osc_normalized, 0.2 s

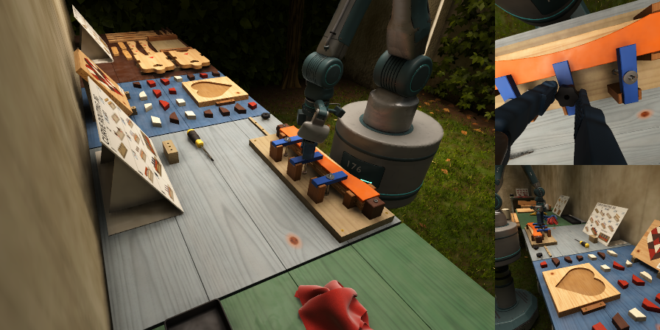R 359 -100 107, 0 0 -100, 79 61 0, 35. Base. Camera 1054 260 597, -62 -53 -58, -66 75 3

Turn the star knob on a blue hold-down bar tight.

[0.002, -0.002, 0.000, 0.000, 0.000, -0.021, 0.99, 0.000, 0.000, 0.000]
